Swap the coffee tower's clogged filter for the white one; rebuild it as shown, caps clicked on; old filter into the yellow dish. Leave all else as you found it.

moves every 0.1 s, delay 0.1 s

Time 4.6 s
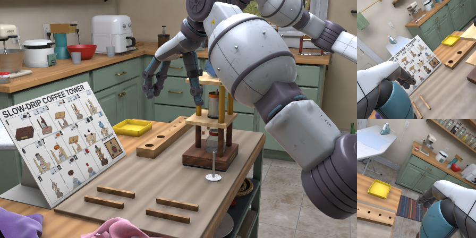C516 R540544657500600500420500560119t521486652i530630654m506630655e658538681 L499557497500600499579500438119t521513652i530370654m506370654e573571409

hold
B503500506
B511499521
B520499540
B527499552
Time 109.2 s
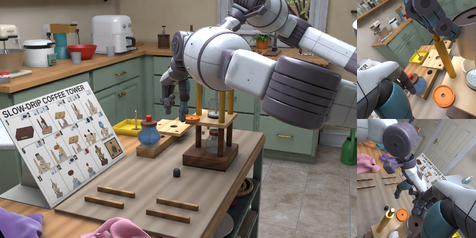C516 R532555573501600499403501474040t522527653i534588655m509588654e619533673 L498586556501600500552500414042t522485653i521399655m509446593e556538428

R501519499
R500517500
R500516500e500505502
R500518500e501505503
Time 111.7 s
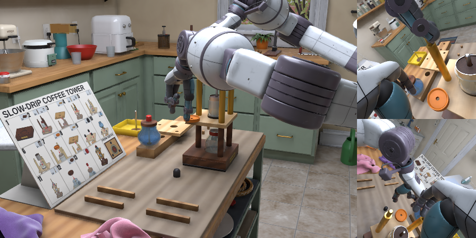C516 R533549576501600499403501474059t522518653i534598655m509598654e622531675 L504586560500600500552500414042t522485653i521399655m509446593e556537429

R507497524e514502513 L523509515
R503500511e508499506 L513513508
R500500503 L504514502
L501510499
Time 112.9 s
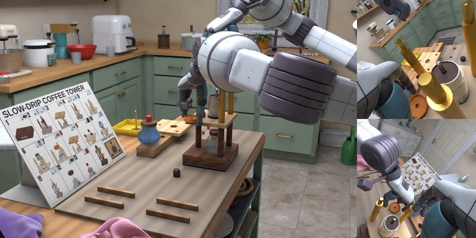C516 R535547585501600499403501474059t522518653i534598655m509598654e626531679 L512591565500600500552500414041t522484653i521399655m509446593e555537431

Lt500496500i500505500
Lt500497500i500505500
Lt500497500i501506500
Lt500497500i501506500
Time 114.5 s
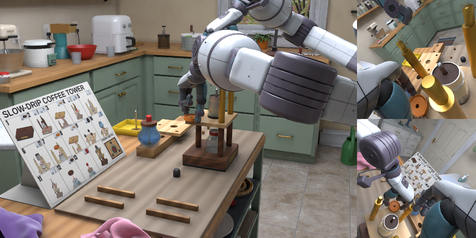C516 R535548587502600499403501475065t522516653i534601655m509601654e627532680 L512590565500600500552500414029t521477653i522409655m509446583e555536431

R488528537500509499500 L505459497m500499498e504490500
R482533538500510499500 L508454495e506489498
R476534534501511499500 L510452492e507487498
R471536530501511499500 L511451491m500499499e508486498
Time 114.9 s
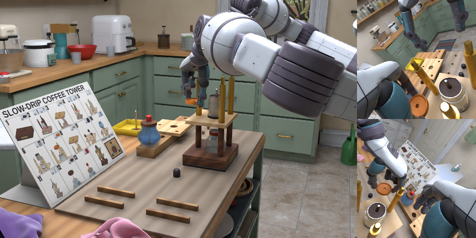C516 R529561603503600498401503489077t522509653i534606655m509607654e631540686 L514572563499600500552501414029t522477653i522409655m509445580e558531430

R468535527501511500500 L513451492e508485499
R466536525501510500500 L514452494e507484502
R465534524501510500500 L519459503
R464534524500510500500e486512493 L526473515
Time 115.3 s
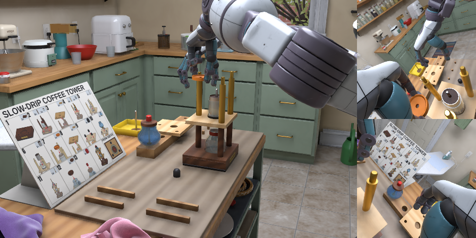C516 R516576614505600498400505505077t522509653i534606655m509607654e627547684 L520551560499600501552501414030t522477653i522409655m509444579e561524430

R464535524500510500500e485511491 L528492524
R464535525501511500500 L524510528
R464536524501511500500 L517519525
R464536523501510500500 L510518517
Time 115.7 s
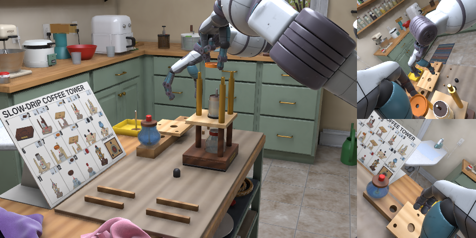C516 R502590624506600497402507520077t522509653i534606655m509607654e620553680 L531550570499600500552500414030t522477653i522409655m509444579e560518436

R465533522501509500500e482513486 L505511509
R467531521501509500500e482512485
R473525517501508501500e485510487
R480520512501506501500 L500500500
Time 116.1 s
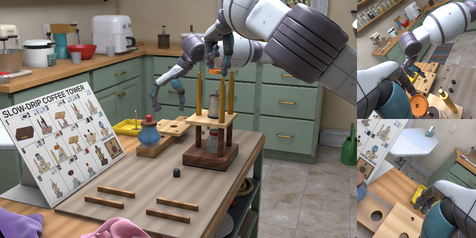C516 R489603632508600497405508531077t522509653i534606655m509607654e614557676 L532554573500600500552500414030t522477653i522409655m509444579e559518438

R488510508501504501500
R495504503
hold
hold
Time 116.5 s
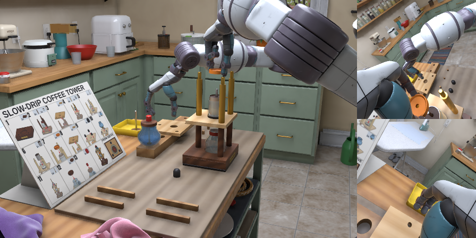C516 R483609636507600497407508537077t522509653i534606655m509607654e611560673 L532554573500600500552500414030t522477653i522409655m509444579e559518438

hold
hold
L500507500
L501514501
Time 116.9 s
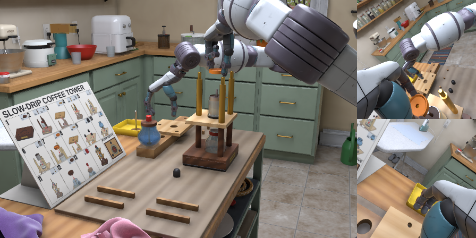C516 R483609636507600497407508537077t522509653i534606655m509607654e611560673 L532554573500600500552500414030t522477653i522409655m509444579e559518438

L501522501500500501500e496510497
L501525501
L501523500
L500517500
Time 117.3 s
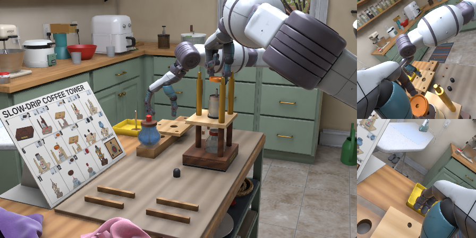C516 R483609636507600497407507537077t522509653i534606655m509607654e611560673 L533562574499600500552500414030t522477653i522409655m509444579e558521437

L500513500
L500511500
L500511500
L500512500
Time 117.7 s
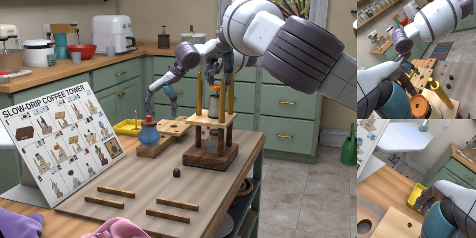C516 R483608636507600497407507537077t522509653i534606655m509607654e611559673 L533569574499600500552501414030t522477653i522409655m509444579e557523436

L500513500
L501512500
L500507500
L500503500
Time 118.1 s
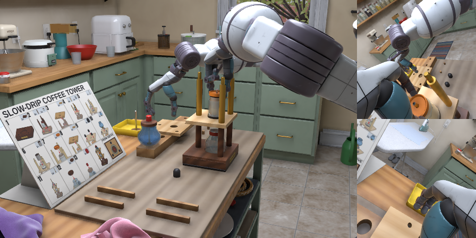C516 R483608636507600497407508537077t522509653i534606655m509607654e611560673 L533573574499600500552501414029t522477653i522409655m509444579e557524436

hold
hold
R500507500500499500500 Lt500493499i501508499
R501515500500498501500 L500500500t500498500i500503500
R501523500 Lt500501500i500499500
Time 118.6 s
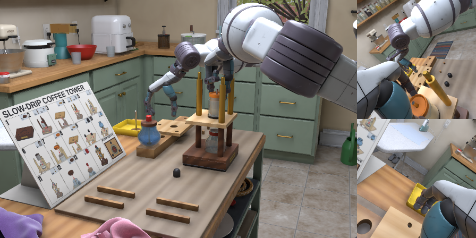C516 R483609636507600497407507536077t522509653i534606655m509607654e611560673 L533574574499600500552501414030t522477653i522409655m509444579e557524436

R501526500 L500499500
R500523500500499500500e500508501 L500492500t500501500i500499500
R500518500 L500483500t500501500i500499500
R500508500 L500471500t500503500i499497500e502493502
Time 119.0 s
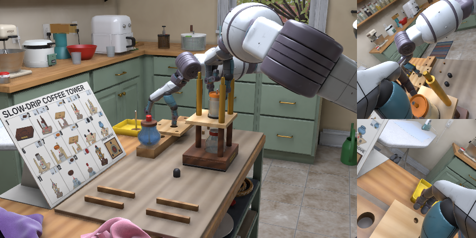C516 R483620636506600498406507534077t522509653i534606655m509607654e612565674 L533572574499600500552501414032t521478653i521407655m509444579e557523436

L501464500t500506500i500493500m500501504e503491503
L501461500t500507500i500492500m500500507e504488504
L500462500t500505500i500495500m500500507e505486504
L500469500t500502500m500500508e504488504
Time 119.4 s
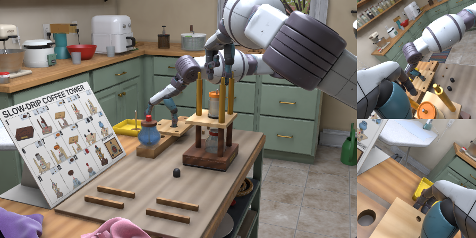C516 R484621636506600497406507534077t522509653i534606655m509607654e612566674 L533557574499600500552501414041t521484653i521399655m509445584e559519437

L500478500m500500506e502492503
L500489500m500501506
hold
hold
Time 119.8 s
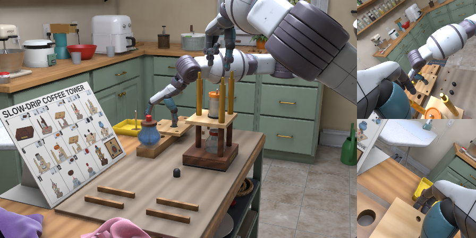C516 R484621636506600497406507534077t522509653i534606655m509607654e612566674 L533549574499600500552501414043t521486653i521399655m509446592e560517438

hold
R500500500t500504500i500499500m500498500
Rt500508500i500495500m500495500
hold
Ri500495500m500495500
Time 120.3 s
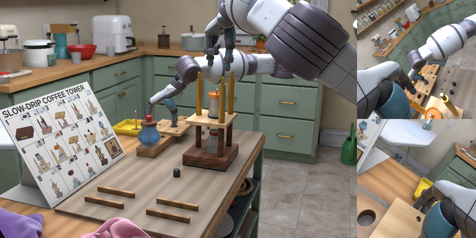C516 R484621636506600497406507534070t522513653i534603655m509604654e612566674 L533549574499600500552501414042t521485653i521399655m509446593e560517438

Rt500505500i500495500m500495500
Ri500495500m500495500
Rt500501500i499500500m501500500
Rt500508500i499498500m500498500
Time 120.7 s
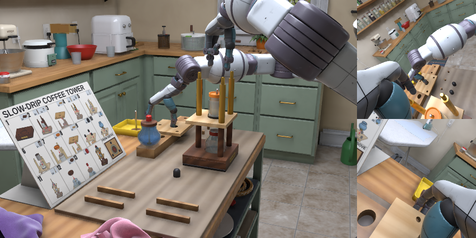C516 R484621636506600497406507534064t522515653i534600655m509600654e612566674 L533549574499600500552501414042t521485653i521399655m509446593e560517438

Rt501515499i499494499m500495499
Rt501520498i500491499m499492498
hold
Rt501520497i500490499m500490498
Ri499490499
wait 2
Lt500501500i501498500m500500501
Lt500507501i503491501m499498514
Lt500517501i506485501m498488538
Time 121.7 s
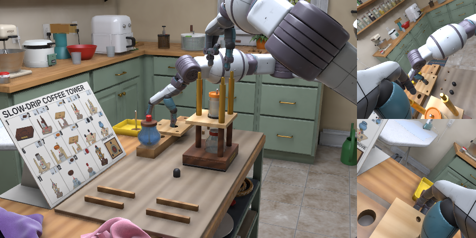C516 R484621636507600497406507534061t522517653i534599655m509599654e612566674 L533549574499600500552501414043t521486653i522398655m509446594e560517438

Lt500523500i509477499m499453556
Lt500521498i508481498m501429546
Li507487498m502446524
Lm502469503
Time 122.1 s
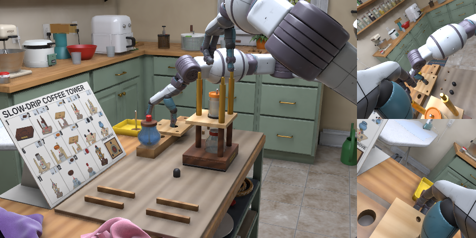C516 R484621636507600497406507534061t522517653i534599655m509599654e612566674 L533549574499600500552501414108t521511653i531373654m508392655e560517438

Lm501486499
hold
hold
R500492500 L494498494500499500500t500495501i500501500m500501500
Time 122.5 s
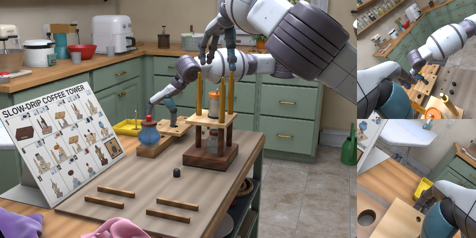C516 R484621636507600497406507534061t522517653i534599655m509599654e612566674 L533549574499600500552501414119t521514652i534372654m509370655e560517438

R500483500 L487495487t500491501i500504500m500505500
R501473499 L478494477500497500500t500489501i500507500m500509500
R504467496 L472496470500496500500t500489500i500507499m500510500
R510461491e504479501 L468506466500495500500t500489500m500511500e504520479
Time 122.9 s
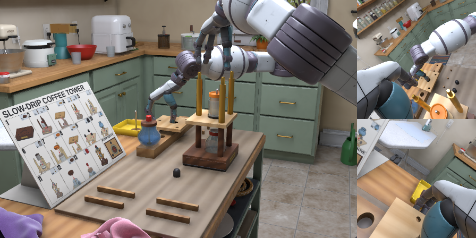C516 R484614636506600497406507534061t522517653i534599655m509599654e612562674 L527548567499600500554501416105t522503653i533380656m509376655e561520433

R517457485e506475503 L468519466500494500500t500489500i500506499m500511500e503524479
R521455482e508475503 L473533471500494500500t500489500i500507500m500511500e503525480
R522454481500501499500e507475502 L479542478500494500500t500489500i500510500m500511500e502525483
R522453481e505475499 L484548484499495500500t500489500i500511500m500511500
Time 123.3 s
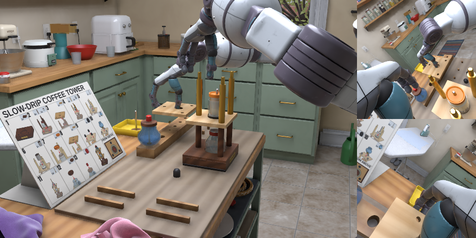C516 R490598630505600498406506535061t522517653i534599655m509599654e615554676 L515555555499600500560501420083t522492653i533387655m509388654e562527427

R522454481e506475499 L487551487499495500500t500489500i500511500m500511500
R522454481e507475499 L489551489500496500500t500491500i500511500m500511500
R523454481e507475498 L489552489500496500500t500492500i500511500m500511500
R523452480e506474496 L489551489500496500500t500492500i500511500m500511500
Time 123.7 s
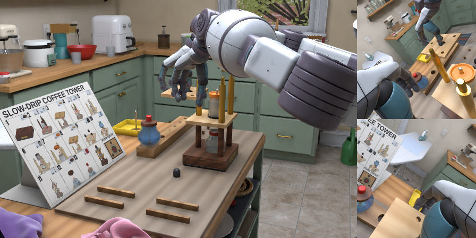C516 R500577622506600498407506535061t522517653i534599655m509599654e618541676 L509578549500600500566500425054t521478653i533402655m509404655e563539420

R523454480e505476495 L489552488500495500500t500498500i500505500m500505500
R523454479e504474493 L489551488500495501500t500498500i500505500m500504500
R525457478e505474493 L489551488500495501500t500498500i500504500
R529461475e508475495 L490548489500496500500t500498500i500502500
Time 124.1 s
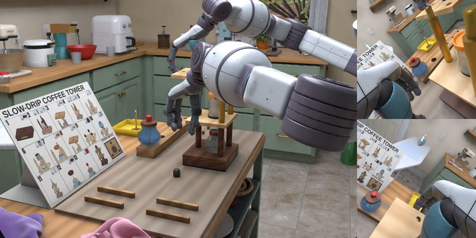C516 R510558614506600498407506535061t522517653i534599655m509599654e621531674 L504599544500600500571500429041t522473653i533411655m509412655e563547417

R532467473 L491544490500497500500t500501500i500501500
R534475472500501499500 L493533493500497500500t500501500i500501500
R533484472 L495522495t500496499i500503499m500502499
R526492478 L497510498t500499500i500501500m500501500
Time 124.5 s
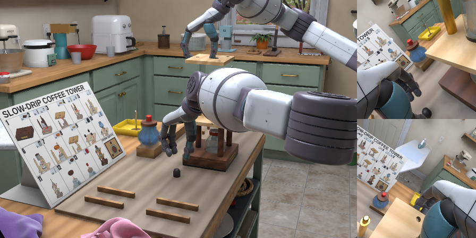C516 R524546602506600498407506536061t522517653i534599655m509599654e624524673 L501616540501600500574499433039t521473653i533413655m509413655e563551416

R517498485499500499500e503494499 Lt500498500i500501500
R509500493 Li500499500m500499500
R503499498 Lm500499500
hold
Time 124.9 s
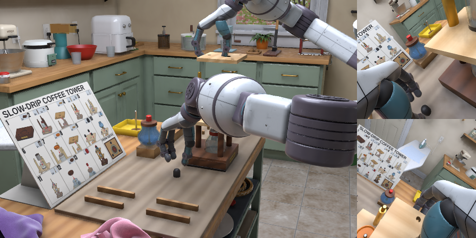C516 R530545597506600497407506536061t522517653i534599655m509599654e625522673 L501617540500600500574499433036t522471653i533414654m509414654e563552416

hold
R496500493
R493501485
R488502474
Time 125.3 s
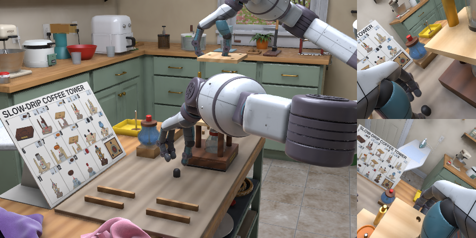C516 R529545596506600497407507536061t522517653i534599655m509599654e624522672 L501617540500600500574499433036t522471653i533414654m509413654e563552416

R484502466e479494475
R483502463e478492471
R484504466
R489511477 L501500500
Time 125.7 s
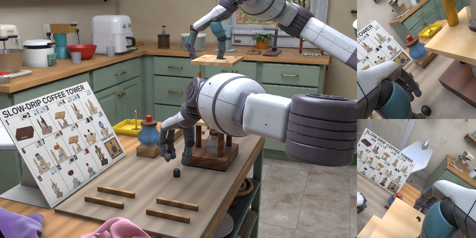C516 R524545584507600497407507536061t522517653i534599655m509599654e616520662 L500617540500600500574499433036t522471653i533414654m509413654e563551416

R494516488
R498516497
R500511500
R501508500
